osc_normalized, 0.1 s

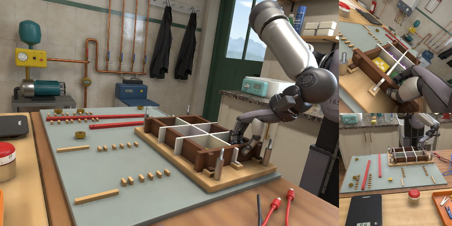R 488 -47 65, 23 0 -97, 5 -100 1, 15, tips 12 28 104, 16 52 106, 3 58 106, -10 51 102. Base. Camera 917 269 261, -54 -80 -25, -84 53 12

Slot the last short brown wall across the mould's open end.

[0.006, -0.016, 0.059, 0.000, 0.000, 0.000, 0.38, 0.000, -0.027, 0.000, 0.005, 0.023, 0.000, 0.000, 0.008, 0.000, 0.001, 0.030, -0.001, 0.000, 0.000, 0.000]
